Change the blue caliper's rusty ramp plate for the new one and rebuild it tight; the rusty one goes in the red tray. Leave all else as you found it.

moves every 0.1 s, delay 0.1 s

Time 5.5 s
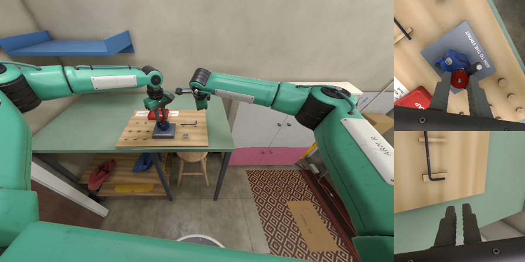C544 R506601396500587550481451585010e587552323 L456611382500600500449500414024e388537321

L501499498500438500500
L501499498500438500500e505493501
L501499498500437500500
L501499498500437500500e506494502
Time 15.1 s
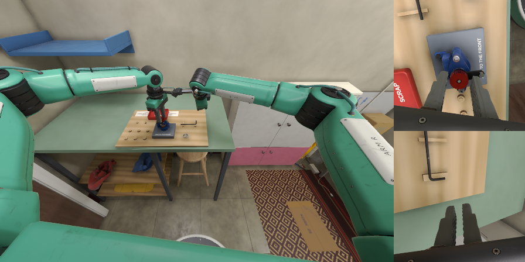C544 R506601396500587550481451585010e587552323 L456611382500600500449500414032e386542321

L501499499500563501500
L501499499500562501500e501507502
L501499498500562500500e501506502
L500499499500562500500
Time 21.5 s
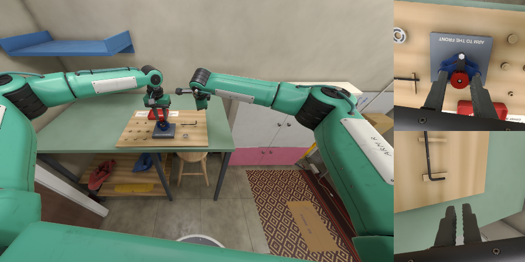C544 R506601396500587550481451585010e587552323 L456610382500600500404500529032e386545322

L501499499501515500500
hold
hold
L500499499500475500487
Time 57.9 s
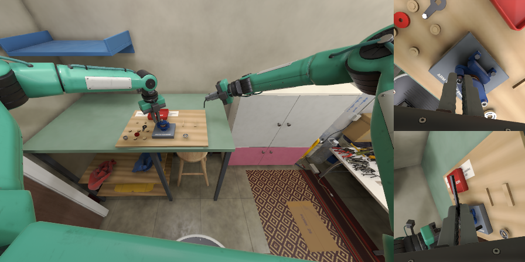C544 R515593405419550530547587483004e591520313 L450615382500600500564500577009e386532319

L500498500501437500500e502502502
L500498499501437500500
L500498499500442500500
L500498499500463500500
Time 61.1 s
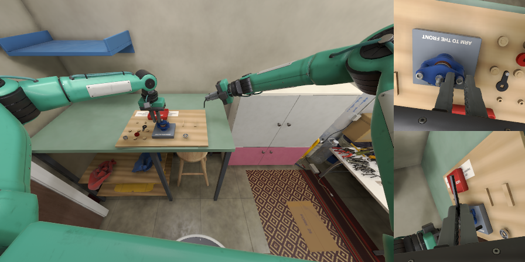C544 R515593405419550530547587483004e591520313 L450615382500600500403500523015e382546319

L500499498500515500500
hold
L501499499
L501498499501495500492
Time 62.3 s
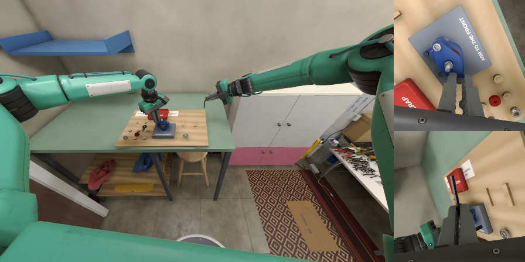C544 R515593405419550530547587483004e591520313 L450615382500600500454500411009e382544319

L501498499500438500500e505493502
L501498499500437500500
L501498499500437500500e504496502
L501498499500438500500
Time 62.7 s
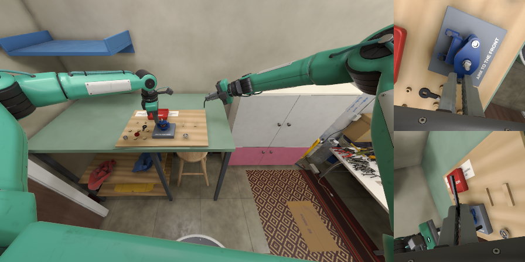C544 R515592405419550530547587483004e591520313 L450615382500600500541500409009e383541319

L501498499500438500500e505494502
L501498499500437500500
L501498499500437500500e505494502
L501498499500438500500
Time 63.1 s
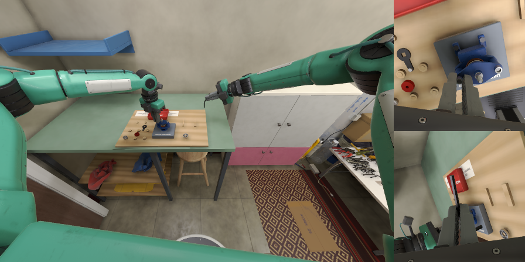C544 R515592405419550530547587483004e591520313 L450615382500600500597500475009e384539319

L501498499500438500500e506492502
L501498499500438500500
L501498499500438500500e505493501
L501498499500437500500
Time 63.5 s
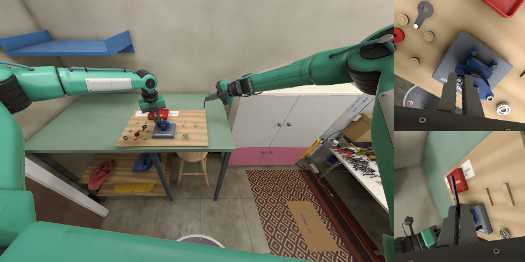C544 R515593405419550530547587483004e591520313 L450614382500600500580500560009e385536319

L501498499501437500500e505492501
L501498499501438500500
L501498499500438500500e506491501
L501498499500441500500
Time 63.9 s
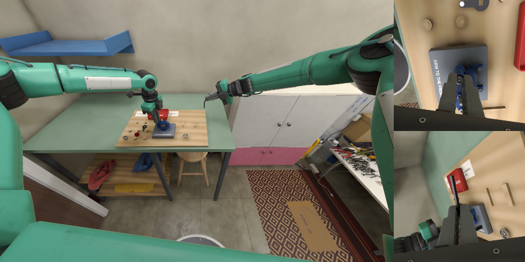C544 R515593405419550530547587483004e591520313 L450615382500600500503500600009e386532318

L501498499500462500500
hold
hold
hold
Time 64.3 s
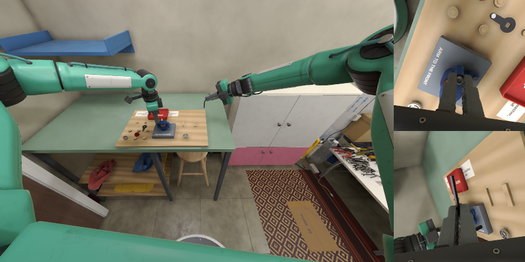C544 R515593405419550530547587483004e591520313 L450614382500600500470500595009e387531318

L501499499500525500506
L501499499500550500500e499508502
L500499499500562500500
L500499499501562500500e499508502
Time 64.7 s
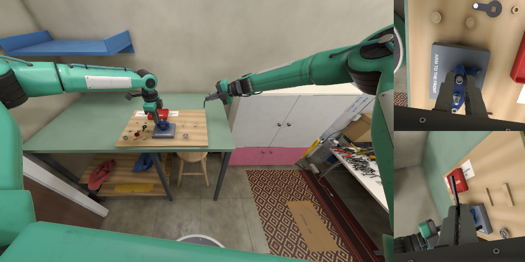C544 R515593405419550530547587483004e591520313 L450614382500600500525500597015e386534318

L500499499500563500500
L500499499500563500500e500508503
L500499499500562500500
L501499499500562500500e500508502
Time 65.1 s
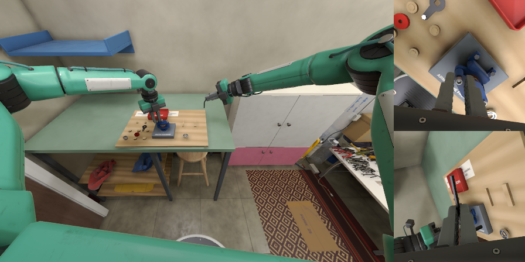C544 R515593405419550530547587483004e591520313 L449615382500600500591500541015e384537319

L501500498500563500500
L501499499500563500500e500508502
L501499499501563500500
L501499499501562500500e502505503
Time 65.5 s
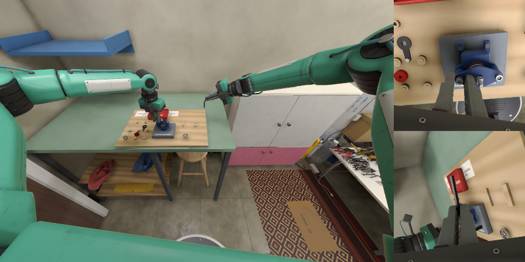C544 R515592405419550530547587483004e591520313 L450615382500600500588500453015e383540319

L500499498500562501500
L500498499500563501500e502506503
L501499499500562500500
L501499499500562500500e501505502
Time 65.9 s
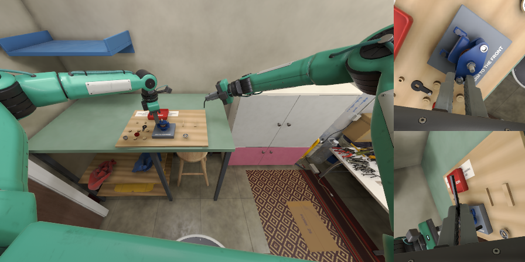C544 R515593405419550530547587483004e591520313 L450615382500600500519500402015e383542319

L500499499500562500500
L500498499500563500500e502503502
L500499499500563500500
L501499499501563500500
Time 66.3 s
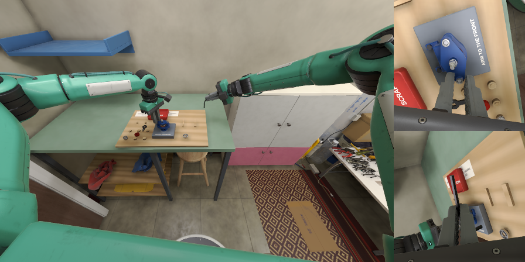C544 R515593405419550530547587483004e591520313 L449614382500600500435500424015e382544319

L501499498501563500500e501506502
L501499498500562500500
L501498499500563500500e502503502
L501499499500559500500
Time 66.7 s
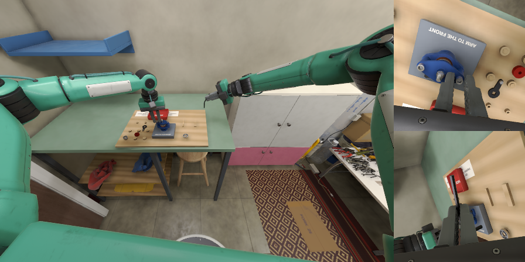C544 R515593405419550530547587483004e591520313 L450615382500600500400500504015e382546319

L501499499501537500500
L500499499500514500500
hold
L501499499500500500500
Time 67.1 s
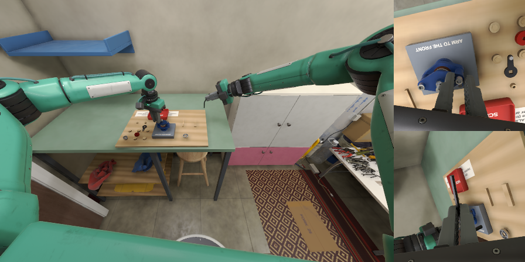C544 R515593405419550530547587483004e591520313 L449615382500600500407500536015e382547319

L501499499501496500492
L501499499500475500500e504496502
L501499499500452500500
L501499499500440500500
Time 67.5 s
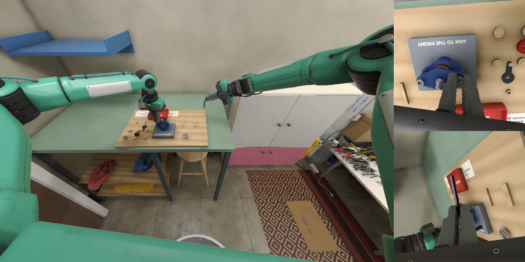C544 R515592405419550530547587483004e591520313 L450614382500600500400500503009e382545319

L501499499500438500497e503498502
L501499499500438500500
L501499499500438500500e504495502
L501499499500438500500
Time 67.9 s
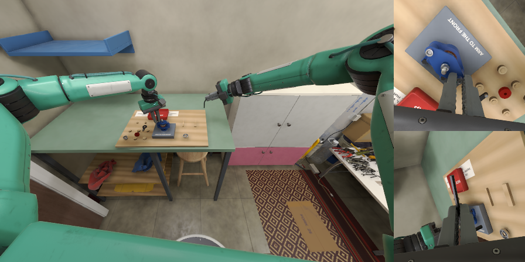C544 R515593405419550530547587483004e591520313 L450615382500600500435500424009e382544319

L501499499500437500500e504495502
L501499499500437500500
L501499499500437500500e504496502
L501499499500437500500
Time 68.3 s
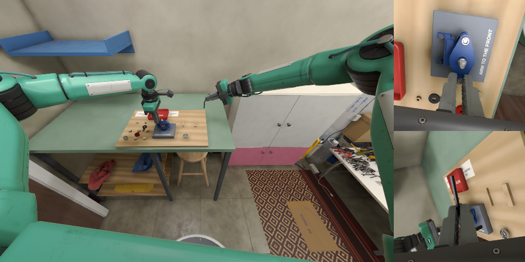C544 R515593405419550530547587483004e591520313 L449615382500600500519500402009e383542319

L501499499500438500500e505494502
L501499500500438500500
L501499500500438500500e505494502
L501499500501437500500
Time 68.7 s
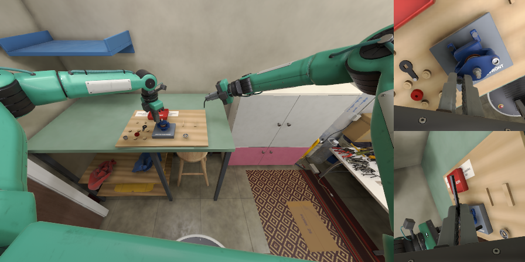C544 R515592405419550530547587483004e591520313 L450615382500600500588500453008e384540319

L501499500501438500500e505494502
L501499500500438500500
L501499500500438500500e505494502
L501499500501437500500
